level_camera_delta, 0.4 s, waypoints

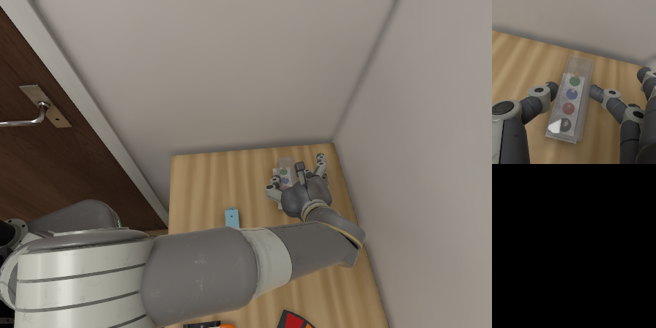R 119 682 352, -15 62 77, 96 -8 26, 40, tips 0 -33 176, 30 95 176, 0 30 178, -30 95 176. Camera 763, 0 87 50, 100 0 0

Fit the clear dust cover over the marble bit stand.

R499513500499500501485t500512497i500500500m500482494r500500500
